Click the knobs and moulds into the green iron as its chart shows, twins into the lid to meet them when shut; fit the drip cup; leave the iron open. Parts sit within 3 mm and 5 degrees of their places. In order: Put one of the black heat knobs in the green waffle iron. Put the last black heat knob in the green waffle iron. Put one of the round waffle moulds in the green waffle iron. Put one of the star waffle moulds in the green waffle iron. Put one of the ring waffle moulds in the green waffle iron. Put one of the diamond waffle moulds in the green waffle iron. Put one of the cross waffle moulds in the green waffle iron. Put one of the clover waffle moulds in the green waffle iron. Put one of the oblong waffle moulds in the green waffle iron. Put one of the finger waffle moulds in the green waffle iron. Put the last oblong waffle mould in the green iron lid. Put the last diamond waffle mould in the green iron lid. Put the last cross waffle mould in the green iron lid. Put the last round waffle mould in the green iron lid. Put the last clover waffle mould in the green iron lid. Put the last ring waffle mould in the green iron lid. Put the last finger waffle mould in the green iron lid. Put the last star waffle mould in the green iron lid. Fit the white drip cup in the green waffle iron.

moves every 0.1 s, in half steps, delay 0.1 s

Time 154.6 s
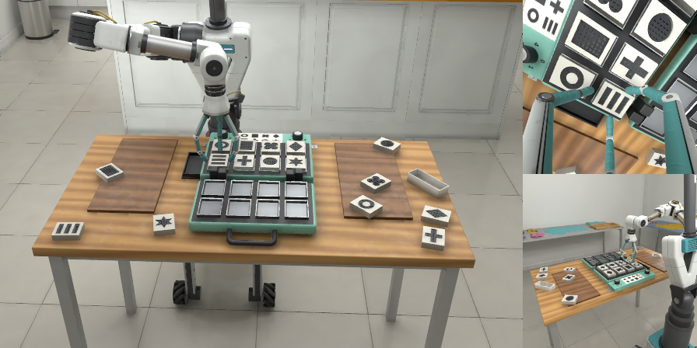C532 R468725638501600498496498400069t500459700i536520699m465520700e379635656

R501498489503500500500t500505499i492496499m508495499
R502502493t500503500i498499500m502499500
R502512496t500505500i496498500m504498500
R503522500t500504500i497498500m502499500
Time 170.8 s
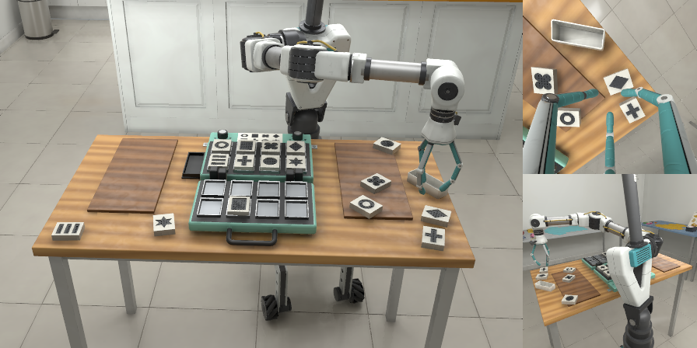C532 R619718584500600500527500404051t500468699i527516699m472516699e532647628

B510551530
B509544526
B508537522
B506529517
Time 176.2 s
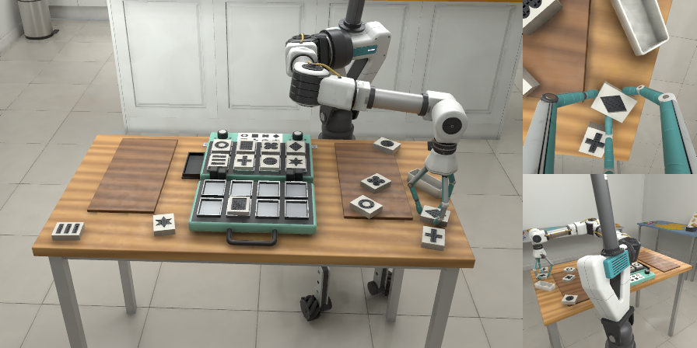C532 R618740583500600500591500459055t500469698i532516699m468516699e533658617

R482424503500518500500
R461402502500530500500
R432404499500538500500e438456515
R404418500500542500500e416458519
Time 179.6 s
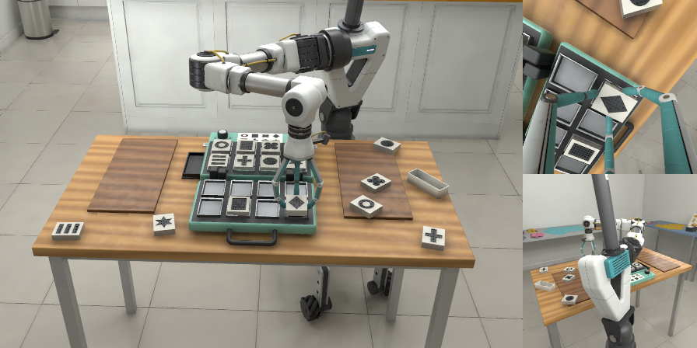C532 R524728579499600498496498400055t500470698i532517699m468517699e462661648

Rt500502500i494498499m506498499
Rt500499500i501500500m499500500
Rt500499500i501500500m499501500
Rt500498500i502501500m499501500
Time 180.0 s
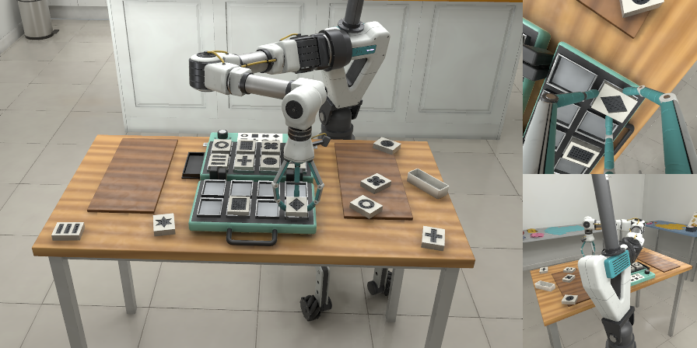C532 R524729579499600498496498400057t500469698i532517699m467517699e462661649

Rt500498500m499501500
Rt500494500i504503500m497503500
Rt500493501i503503500
Rt500494501
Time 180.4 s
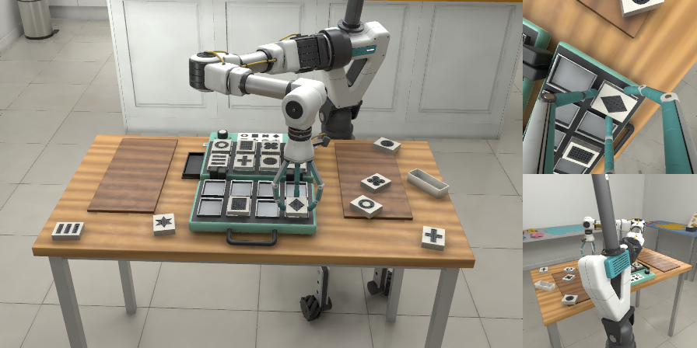C532 R524729579499600498496498400063t500465698i535518699m465518699e462661648

Rt500496501m500501500
R500494503i500501501
R500486503
R501478502
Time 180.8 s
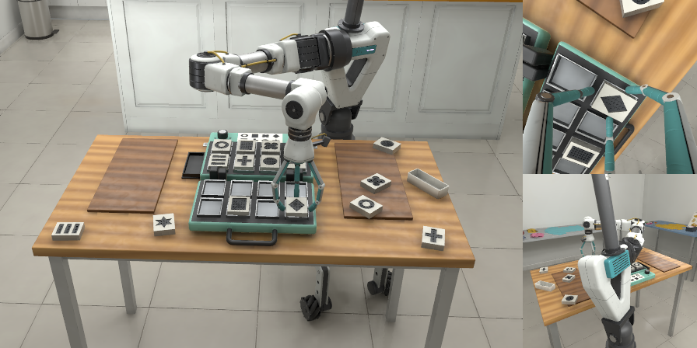C532 R524729579499600498496498400071t500459699i537521699m463521699e462661648

R500474500t500505500i494497499m506497500
R500476497t500502501i498499500m502499501
R500482493502500499500t500506500i494497500m505497500
R500490490t500505500i496498500m504498500
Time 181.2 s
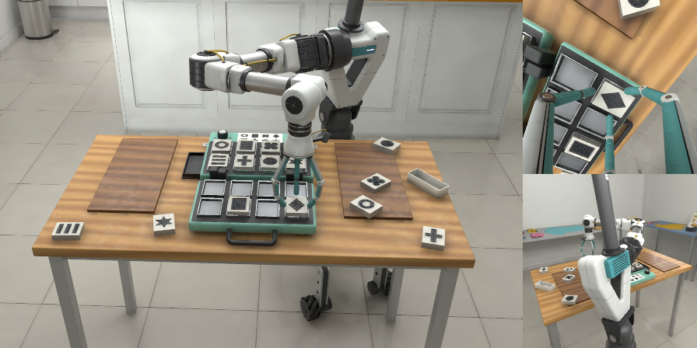C532 R524726578499600498496498400064t500462699i533519699m467519699e463660648

R501496492502500499500t500505500m505498500
R501502494t500505500i496497500m504498500
R500510497t500501500i499499500m501500500
R500520500t500506498i492495498m508495498
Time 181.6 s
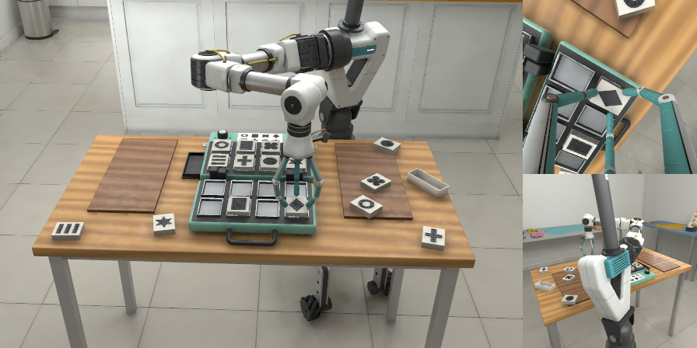C532 R524725577500600499496499400053t500468700i529517699m472517699e464660647

R501528502t500501500i498499500m502499500
R502534503t500505499i495497499m506497499
R501536502t500511499i489494498m512493498
R500532500503500500500t500514498i485491496m516491496
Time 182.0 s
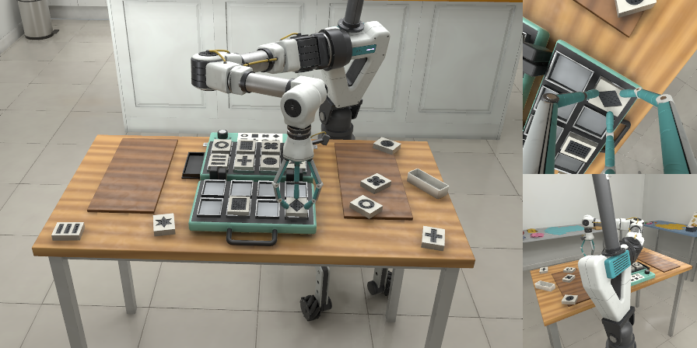C532 R524727576500600499496499400047t500469698i525514699m474515698e464661647

R500512500t500510499i492495498m511493498
R499490496t500500502i507504502m496502502
R499484496t500495503i515509504m486508504
Rt500494502m487507503
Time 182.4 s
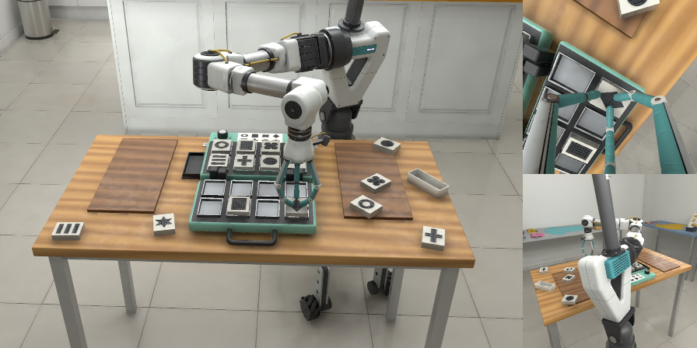C532 R524727577500600502496502400029t500473698i515509696m485509696e465661646

hold
hold
R502494503
hold
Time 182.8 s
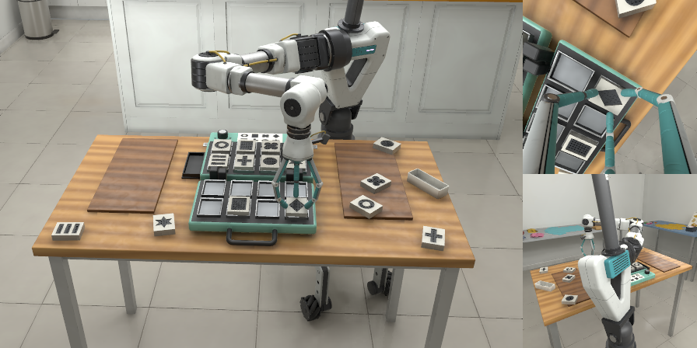C532 R523726576500600500496500400051t500467700i527516699m472516699e464661647

hold
hold
R502496503
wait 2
R507482502
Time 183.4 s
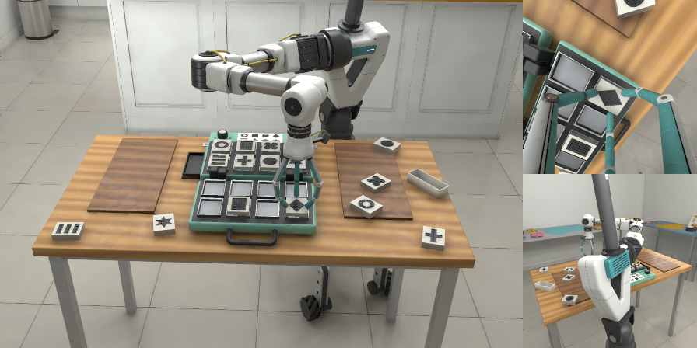C532 R524725576500600500496500400052t500467700i527516699m472516699e464660647

R517468499t500498500i503502500m498501500
R548460494500502500500e529474475
R579464488500506500500t500498500m498501500e551464458
R605474483500508500500t500497500i503501500m497502500
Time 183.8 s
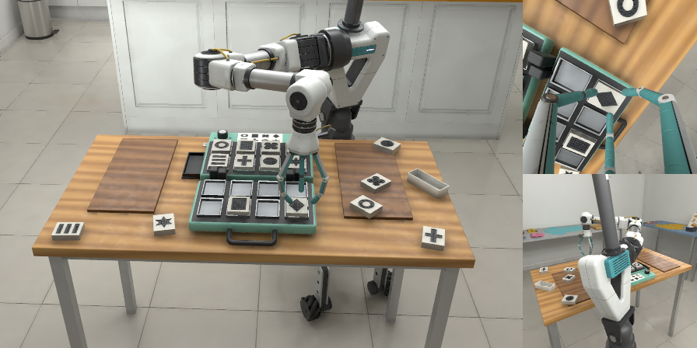C532 R529720575500600500495500400056t500466700i530517699m470517699e466658645

R618484483500508500500i502501500
R624490481500508500500t500496500i504502500m496502500
R624492481499510498500i502501500m498501500
R624496481499510498500t500495500i504503500m496502500e592480450
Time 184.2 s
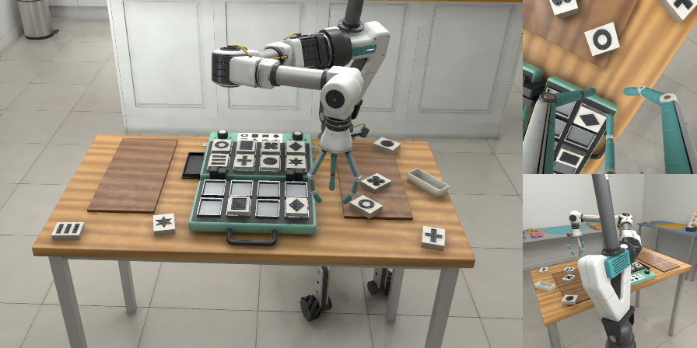C532 R549718572500600501490501401063t500462700i533519699m467519699e480652635

R624496481499508498500t500498500i502501500m498501500e594480455
R622496482498508501500t500495500i505503500m495503500
R624496481497508500500t500498500i503501500m498502500
R622498482499510498500t500497500i503502500m497502500
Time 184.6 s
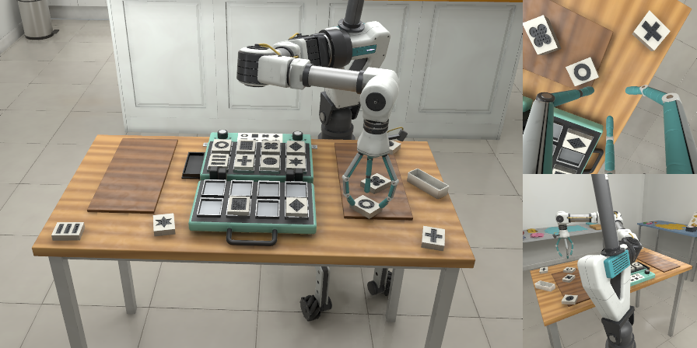C532 R572718567500600500484500401073t500457700i537521699m463521699e497648626

R621500480499510498500t500498500i502501500m498501500
R621504480500508500500e617502476
R621508480499508498500e621502480
R619518482499508498500
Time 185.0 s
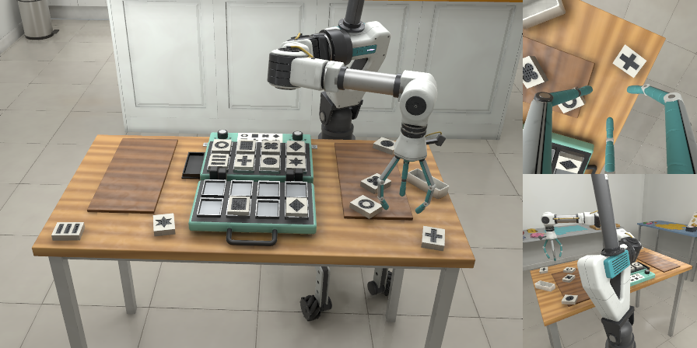C532 R594718563500600501479501402078t500455700i539522699m461523699e518647620

R608530483497508500500
R581544488497508500500
R552550493
R523540497499504498500
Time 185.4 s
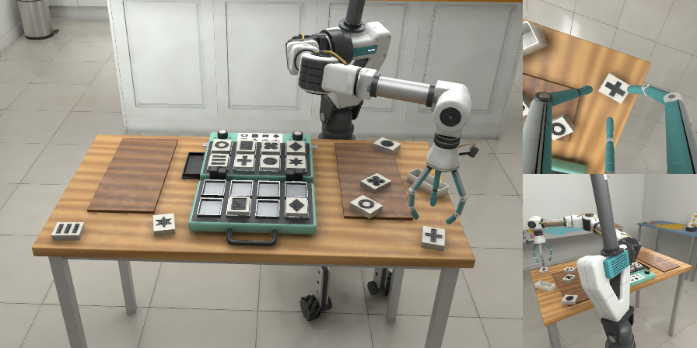C532 R612725560500600500474500404078t500455700i539523699m461523699e538650618

R508528501
R501514502
R500506503
hold
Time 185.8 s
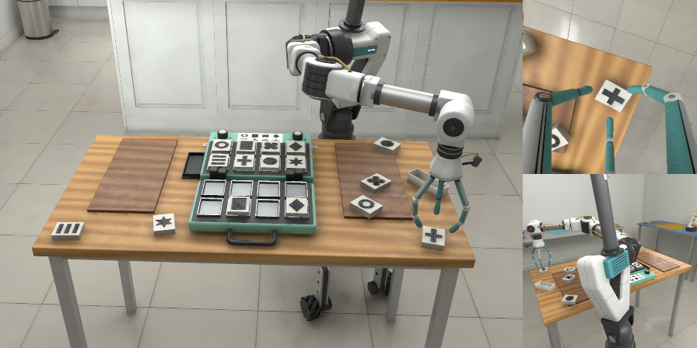C532 R614730560500600500473500404078t500455700i539523699m461523699e541654618

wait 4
R501498504
hold
R500500503
hold
hold
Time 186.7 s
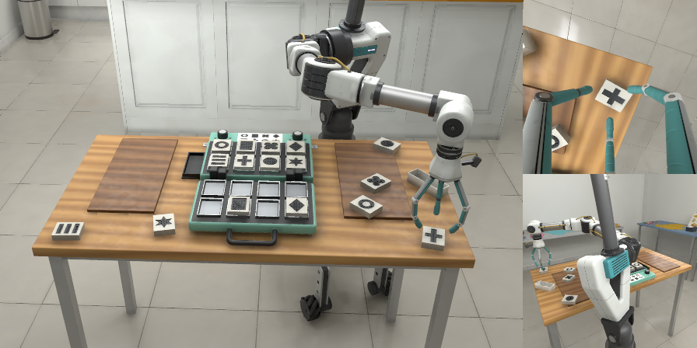C532 R613730560500600500473500404078t500455700i539523699m461523699e540654618

hold
R501518504
R501538504t500502500i498499500m502499500e508516497
R501552504t500505499i494497499m506496499e509522496
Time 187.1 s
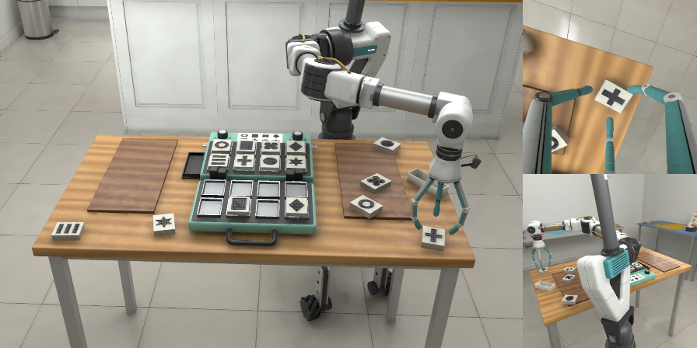C532 R613732560500600500473500404078t500455700i539523699m461523699e540654617

R501546504t500502500i498499500m502499500e509522496
R501528504e506522495
R501512504i502501501
hold
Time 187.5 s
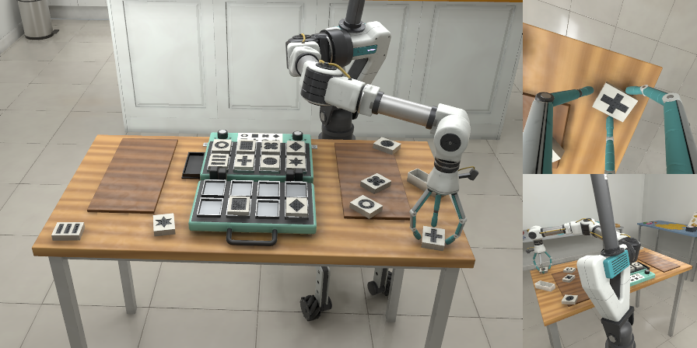C532 R613740560500600500473500404072t500457700i536521699m464521699e541657617

Rt500503500i498499500m502499500
Rt500509500i492495500m507496500
Rt500502500i498499500m502499500
R501498502t500507499i491495499m510494499
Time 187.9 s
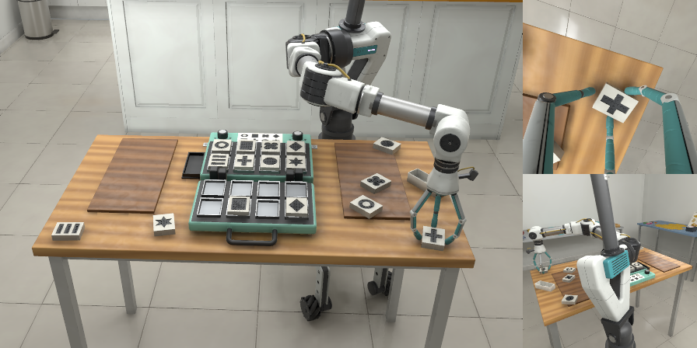C532 R614740560500600500473500404063t500463700i533519700m467519699e540658617

Rt500511497i484491496m516491496
Rt500516496i478488494m522488494
Ri479490495m521490495
Rm521491495
Rt500509498i479491495
hold
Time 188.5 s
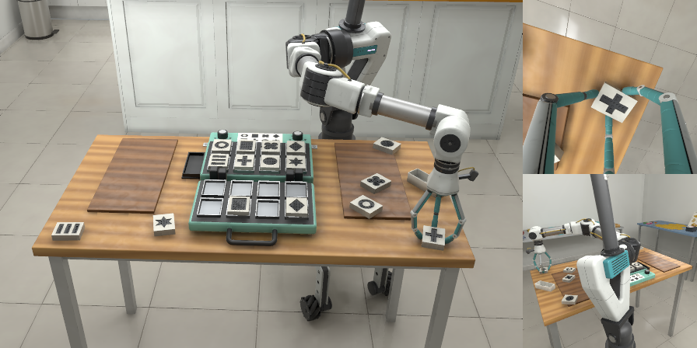C532 R614741560500600500473500404055t500469698i532516699m469516699e540658617

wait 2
R500482503
R500466503
R500440503
R501424504
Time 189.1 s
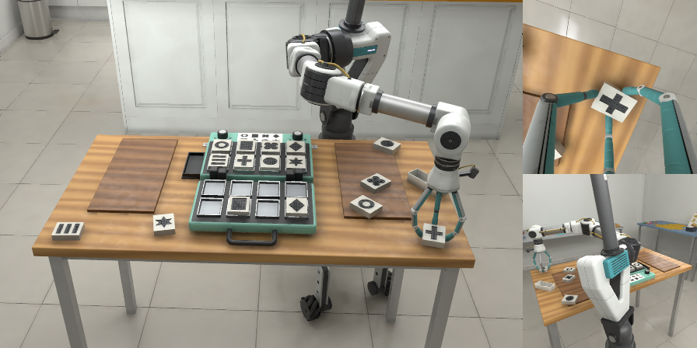C532 R613737560500600500473500404055t500469698i532516699m469516699e540657617

R501414504
R501416504500500503500i478492495m521492495e517466509
R501426504e519470508
R501442504e518478507
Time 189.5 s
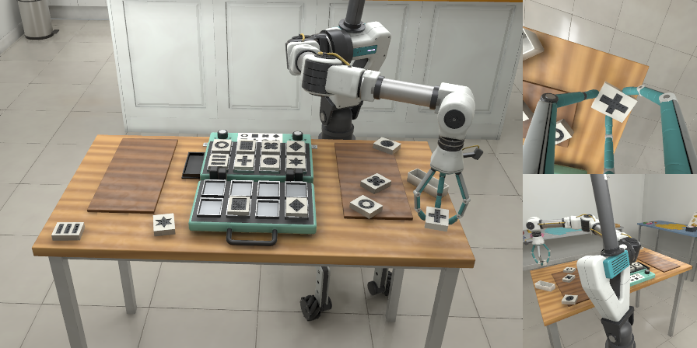C532 R613723560500600500473500404055t500469698i532516699m468516699e541651618

R501466504e511490504
hold
hold
hold
